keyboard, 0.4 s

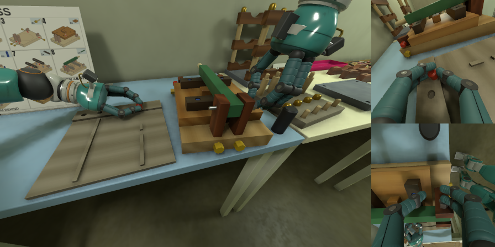R 159 131 246, -25 97 -3, 13 0 -99, 27, tips 0 -22 145, 12 21 147, -12 22 147. L -156 210 346, 89 38 24, 10 35 -93, 6, tips 0 14 145, 12 -3 145, -12 -16 147. Base. Head 0 40. Camera 243, 0 64 77, 100 0 0

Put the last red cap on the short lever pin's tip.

R> x1 middle 0 0 -1 L> x6 thumb 0 -16 -8 index 0 13 -7 middle 0 14 -7
